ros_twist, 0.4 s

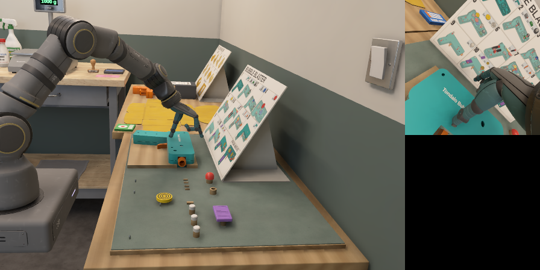R 484 349 67, 0 0 -100, 100 2 0, 61, tips 12 -11 103, 13 89 104, 5 37 66. Base. Camera 402 -820 442, 11 95 -30, 99 -10 5

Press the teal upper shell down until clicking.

twist: {linear: {x: 0.001, y: -0.001, z: -0.014}, angular: {x: 0.00, y: 0.00, z: 0.00}}
gripper: {position: 0.061}
thumb: {thumb_x: 0.000, thumb_y: 0.000, thumb_z: 0.000}
index: {index_x: 0.000, index_y: 0.000, index_z: 0.000}
middle: {middle_x: 0.003, middle_y: -0.001, middle_z: -0.008}
cmd_vel: {linear: {x: 0.000, y: 0.000}, angular: {z: 0.000}}
